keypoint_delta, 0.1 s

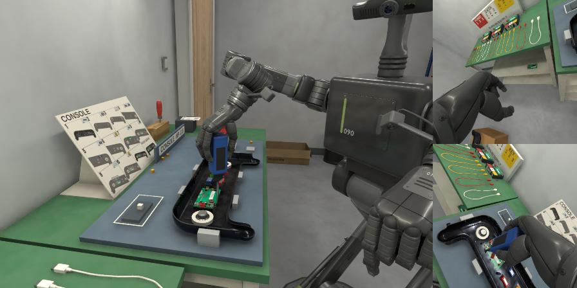R 8 246 629, 1 100 0, -94 1 -34, 36, tips 15 21 124, 20 71 126, 4 72 125, -13 72 120, -28 68 109. L 237 261 281, 1 100 0, 91 -1 41, 24, tips 15 -20 125, 15 -74 126, 6 -44 74, -10 -40 66, -21 -39 59. Base. Camera 428, 0 32 95, 100 -1 0

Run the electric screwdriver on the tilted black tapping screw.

R502499501486500495514500506t501540485i500478494m501489497r501492497l500500500 L500500500504500502496500498t500500500i500500500m500500500r500500499l500500499 B500500500
